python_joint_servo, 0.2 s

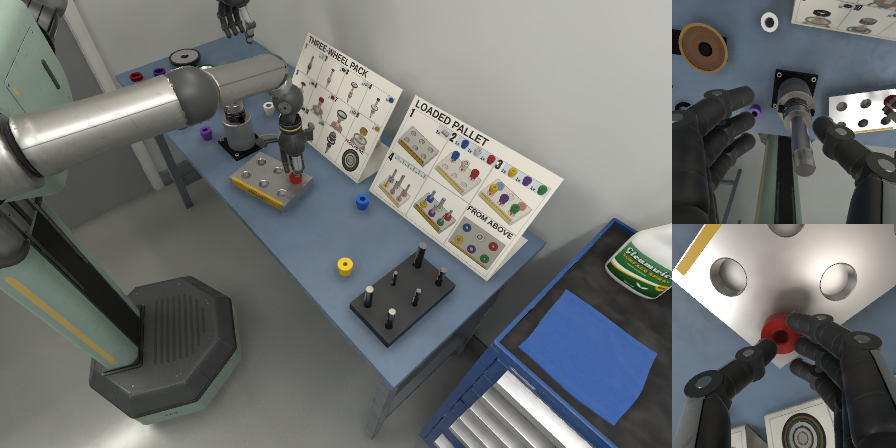R joints 92 -15 -122 48 -66 23 64, 597 76 871, -1 -1 -100, -5 100 0, 14, tips 0 -15 145, 23 11 147, 0 16 147, -23 11 147. L joints 140 48 -137 95 -82 30 -116, 527 391 1129, 0 0 -100, 48 -88 0, 49, tips 0 34 145, 23 -32 147, 0 -32 147, -23 -32 147. Torso joints 763. Base. Camera 494 -761 1667, 16 60 -78, 97 -26 0
right.servo_j([1.604, -0.262, -2.133, 0.831, -1.153, 0.398, 1.122])
right.gripper.move(0.014)
right.move_thumb(0.000, -0.015, 0.145)
right.move_index(0.023, 0.011, 0.147)
right.move_middle(0.000, 0.016, 0.147)
right.move_ring(-0.023, 0.011, 0.147)
left.servo_j([2.441, 0.843, -2.390, 1.660, -1.423, 0.525, -2.020])
left.gripper.move(0.049)
left.move_thumb(0.000, 0.034, 0.145)
left.move_index(0.023, -0.032, 0.147)
left.move_middle(0.000, -0.032, 0.147)
left.move_ring(-0.023, -0.032, 0.147)
torso.move(0.763)
base.move(0.000, 0.000, 0.000)

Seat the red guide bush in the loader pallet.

right.servo_j([1.639, -0.232, -2.107, 0.873, -1.173, 0.398, 1.121])
right.gripper.move(0.032)
right.move_thumb(0.000, -0.027, 0.145)
right.move_index(0.023, 0.025, 0.147)
right.move_middle(0.000, 0.024, 0.147)
right.move_ring(-0.023, 0.024, 0.147)
left.servo_j([2.444, 0.844, -2.389, 1.663, -1.424, 0.524, -2.018])
left.move_thumb(0.000, 0.035, 0.145)
left.move_index(0.023, -0.033, 0.147)
left.move_middle(0.000, -0.033, 0.147)
left.move_ring(-0.023, -0.033, 0.147)
